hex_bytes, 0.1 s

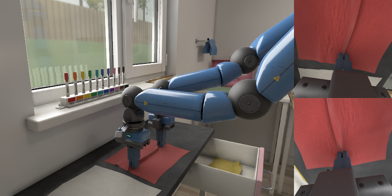R 59 367 769, 0 100 0, -84 0 54, 2. L -42 367 615, 0 100 0, 84 0 -54, 2. Base. Camera 1163, 0 23 97, 100 0 0

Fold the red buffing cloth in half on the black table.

8067FE7C57F6808800FFF8007FC7C8800800800FFF800800800
